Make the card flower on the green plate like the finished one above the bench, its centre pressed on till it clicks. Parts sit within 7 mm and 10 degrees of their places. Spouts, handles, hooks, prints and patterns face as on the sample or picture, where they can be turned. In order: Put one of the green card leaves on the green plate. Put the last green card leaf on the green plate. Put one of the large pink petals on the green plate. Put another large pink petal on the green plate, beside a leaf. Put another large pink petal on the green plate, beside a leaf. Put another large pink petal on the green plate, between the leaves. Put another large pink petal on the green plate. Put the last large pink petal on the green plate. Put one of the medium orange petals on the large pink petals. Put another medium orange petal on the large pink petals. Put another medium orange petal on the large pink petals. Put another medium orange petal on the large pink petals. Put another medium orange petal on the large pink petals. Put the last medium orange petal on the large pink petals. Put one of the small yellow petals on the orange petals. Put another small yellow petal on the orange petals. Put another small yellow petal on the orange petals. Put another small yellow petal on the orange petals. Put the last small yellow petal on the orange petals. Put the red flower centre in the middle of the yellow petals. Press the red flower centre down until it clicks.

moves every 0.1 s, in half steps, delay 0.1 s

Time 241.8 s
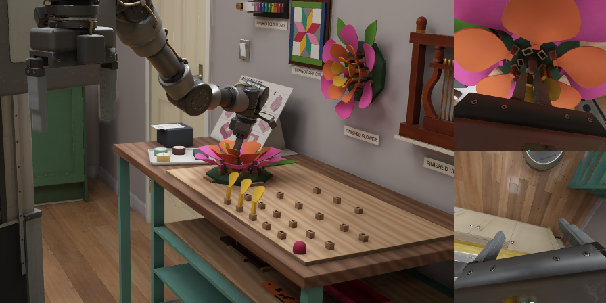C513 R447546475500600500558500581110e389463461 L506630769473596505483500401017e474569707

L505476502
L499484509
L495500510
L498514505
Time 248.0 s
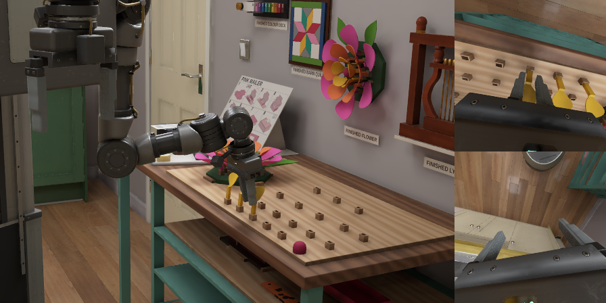C513 R447546474500600500558500581110e389463461 L516634664518598508455500589020e432600651

L503504501500500500496
L502502499500500500496
L500500500500500500496
L500500500500500500496
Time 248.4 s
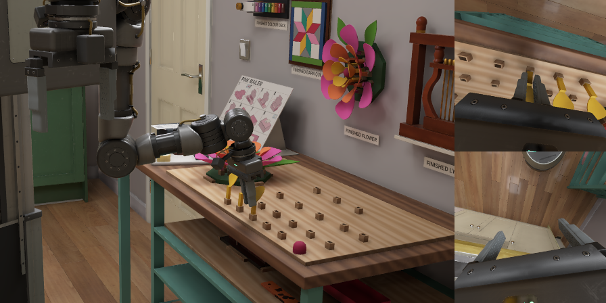C513 R447546474500600500558500581110e389463461 L517635664518598509455500589013e432600652

hold
L500500500
L500500500500502500497
hold
L500500500500500500500
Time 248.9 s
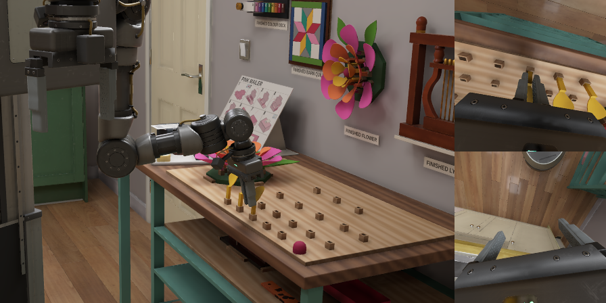C513 R447546474500600500558500581110e389463461 L517635664518598509456500590011e432600651

hold
hold
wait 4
L501490502
L501480502
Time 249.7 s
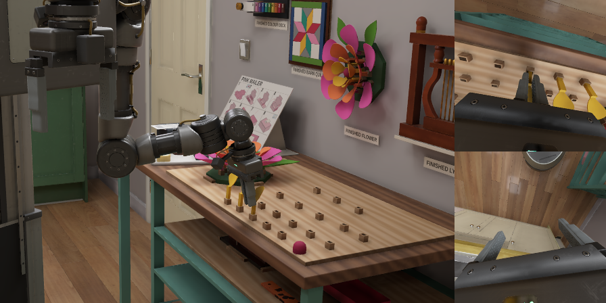C513 R447546474500600500558500581110e389463461 L517634664518598509456500590009e432600651

L503468501
L503462503501502497500
L507458508506506487500
L512460517511512477500
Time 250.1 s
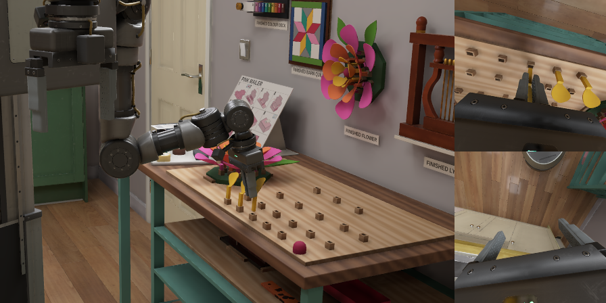C513 R447546474500600500558500581110e389463461 L518627665521597510457500590009e433600652

L517458536511518473500
L525454557511520473500
L530454578508518476500
L534456594508518480500
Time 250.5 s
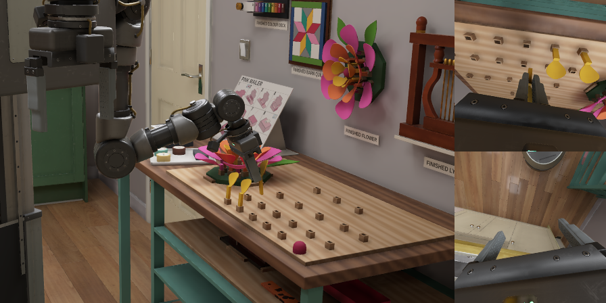C513 R447546475500600500558500581110e389463461 L522618676541591513469500595009e434600645

L533466603504518488500
L530474606504518492500
L529480609502520495500
L526482612503524497500
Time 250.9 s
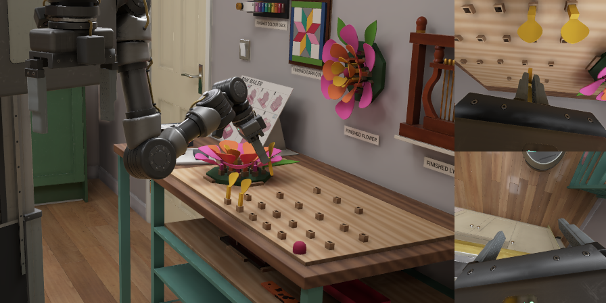C513 R447546474500600500558500581110e389463461 L529612697549587508483500599009e461596635

L522486609503526497500
L520486608501528497500
L517488606502530499500
L512488609503532501500
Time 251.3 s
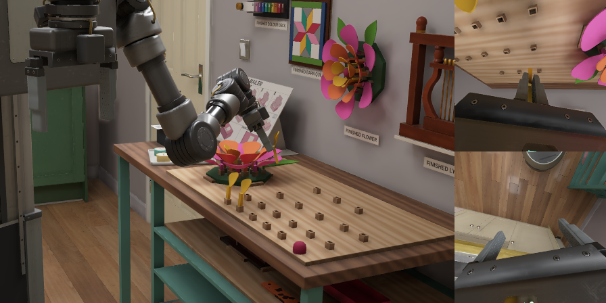C513 R447546474500600500558500581110e389463461 L533609719551586499503499600009e482589651

L503490607501534504500
L494488606502536506500
L482488602503536509500
L471488596504536511500
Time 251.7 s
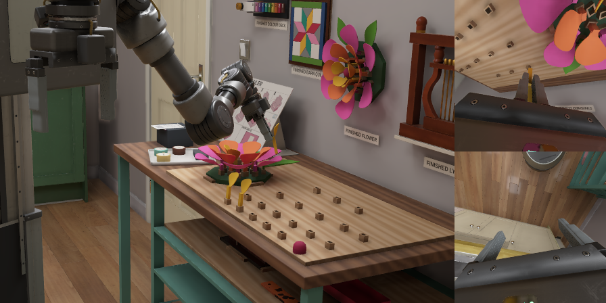C513 R447546475500600500558500581110e389463461 L532607741546588487529499596009e489580676

L458488585507536514500
L449490578509534518500
L444500569509534520500
L441512562511532517500
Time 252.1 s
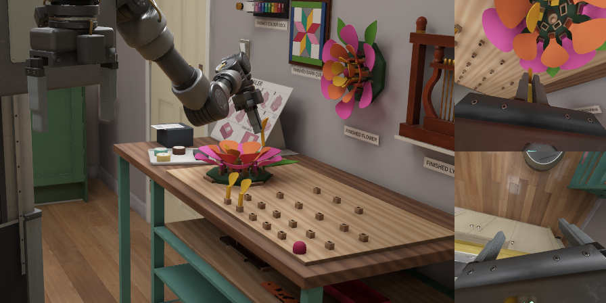C513 R447546474500600500558500581110e389463461 L523606758531593482552500585009e484572695

L449532546509530514500
L459548534508528510500
L474556518504522505500
L486554509503516501500
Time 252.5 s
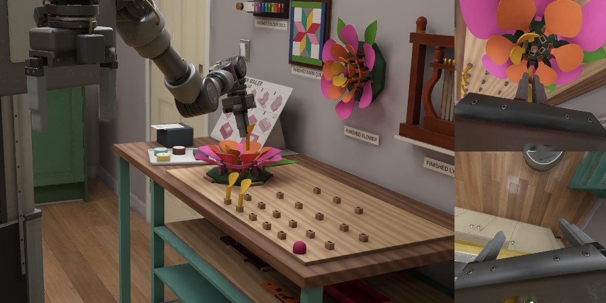C513 R447546475500600500558500581110e389463461 L514614765520596481568500573009e478571703

L494542502
L498526501501504502500
L499514498
hold
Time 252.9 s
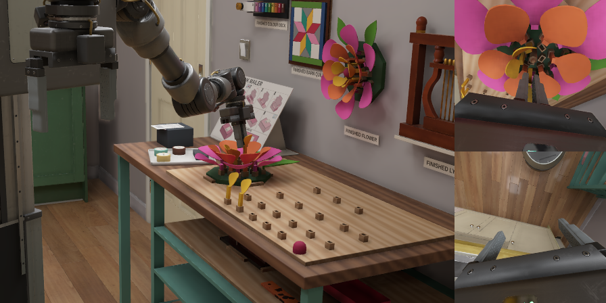C513 R447546474500600500558500581110e389463461 L513621766519596480572500570009e476571703

hold
L500498500
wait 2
L500518500499500498500
L498534501
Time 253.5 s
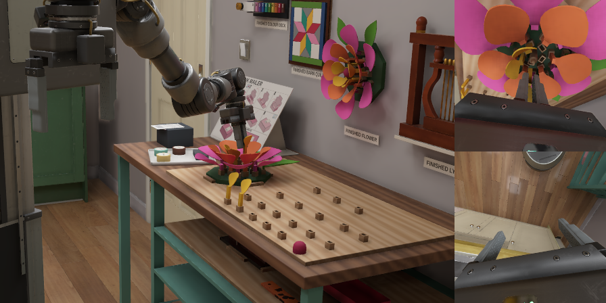C513 R447546474500600500558500581110e389463461 L513621765519596480571500570009e476571703

L498536501
L501526502
L500520500
L500518500
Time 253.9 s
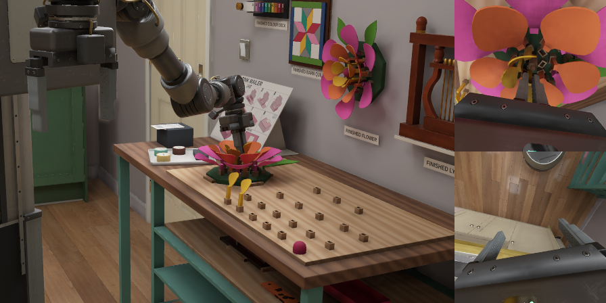C513 R447546475500600500558500581110e389463461 L513628766519596480571500570009e475571704

hold
hold
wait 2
L500502500
hold
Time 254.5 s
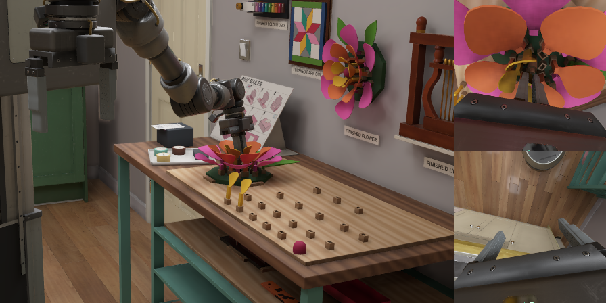C513 R447546474500600500558500581110e389463461 L513629766520596480571500570009e475571704

hold
L500502500500500500508
hold
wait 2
L496492501
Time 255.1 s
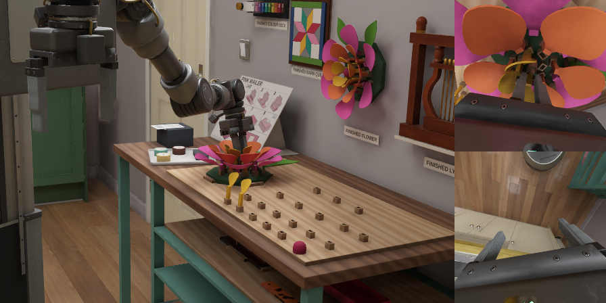C513 R447546475500600500558500581110e389463461 L513630766520596480571500570017e475571704

L495478504
L498476507
L508486505
L511502502
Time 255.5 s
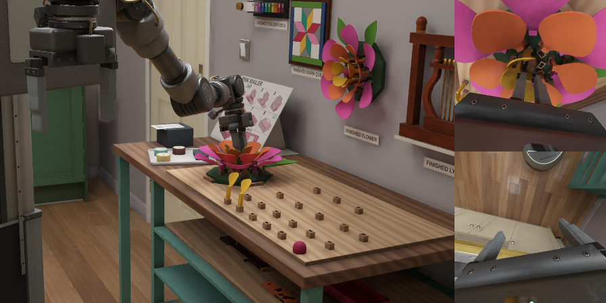C513 R447546474500600500558500581110e389463461 L513626766520596480571500570017e476570705

L507512502
L503518501
L500518500
L500514500
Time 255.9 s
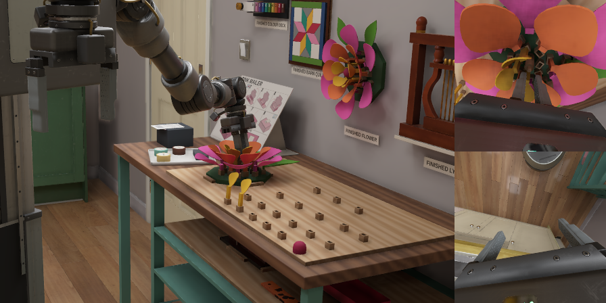C513 R447546474500600500558500581110e389463461 L514629767520596480571500570017e476570706

hold
hold
hold
L500492500
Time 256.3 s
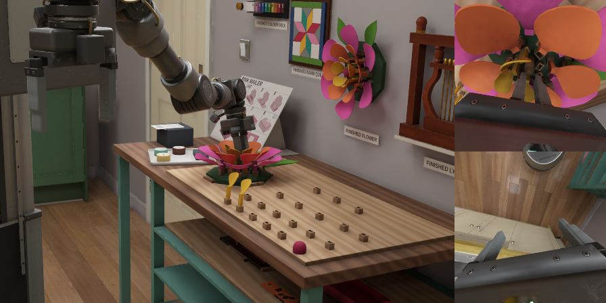C513 R447546474500600500558500581110e389463461 L514630767520596480571500570017e475569706

L497478499
L499462498499492498500
L502452493499484496505
L509444478502474495500
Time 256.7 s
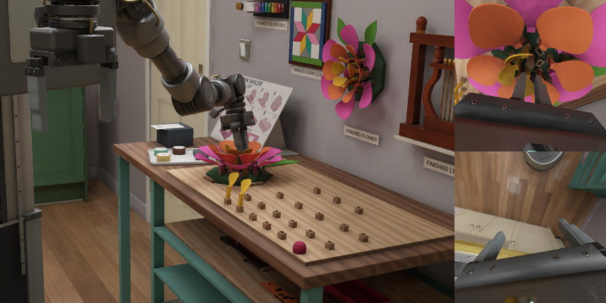C513 R447546475500600500558500581110e389463461 L514623766522596481567499574018e477571704

L515444459504466494500
L519456436504462494500
L520468420507460495500
L519482406507460495500
